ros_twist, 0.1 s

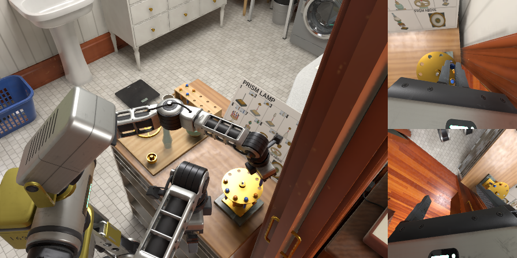R 388 -109 399, 0 0 -100, 0 100 0, 110. L 643 132 231, 29 12 -95, 37 -93 0, 13. Base. Camera 378 -453 1151, 3 66 -75, 100 -5 0

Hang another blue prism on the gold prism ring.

right_twist: {linear: {x: 0.000, y: 0.000, z: 0.000}, angular: {x: 0.00, y: 0.00, z: 0.00}}
right_gripper: {position: 0.110}
left_twist: {linear: {x: -0.005, y: 0.000, z: -0.021}, angular: {x: 0.00, y: 0.00, z: 0.00}}
left_gripper: {position: 0.008}
cmd_vel: {linear: {x: 0.000, y: 0.000}, angular: {z: 0.00}}
